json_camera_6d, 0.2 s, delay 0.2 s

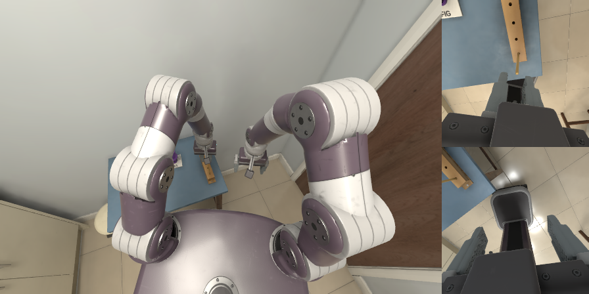R 114 90 702, 0 56 83, 100 7 -5, 94. L -69 56 825, -1 56 83, 100 3 0, 25. Base. Camera 922, 0 -56 -83
{"right": {"position": [0.114, 0.090, 0.702], "rotation": [0.086, -0.824, 0.560, 0.996, 0.071, -0.050], "gripper": 0.094}, "left": {"position": [-0.069, 0.056, 0.825], "rotation": [0.024, -0.831, 0.555, 1.000, 0.026, -0.004], "gripper": 0.025}, "base": [0.000, 0.000, 0.000]}

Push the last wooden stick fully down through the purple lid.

{"right": {"position": [0.113, 0.090, 0.702], "rotation": [0.087, -0.823, 0.561, 0.996, 0.070, -0.051], "gripper": 0.094}, "left": {"position": [-0.061, 0.061, 0.830], "rotation": [0.024, -0.831, 0.556, 1.000, 0.021, -0.012], "gripper": 0.025}, "base": [0.000, 0.000, 0.000]}
